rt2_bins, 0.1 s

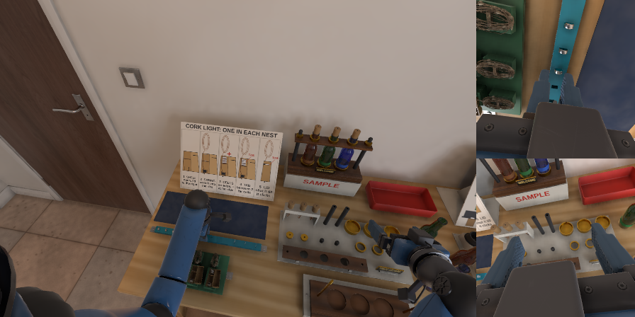R 453 -328 303, 82 0 -57, 0 -100 0, 94. L 467 207 37, -1 0 -100, 100 0 -1, 19. Base. Camera 109 15 866, 67 12 -73, 18 -98 0

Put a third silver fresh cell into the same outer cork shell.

0 128 128 128 128 128 128 0 128 128 125 128 128 128 204 128 128 128
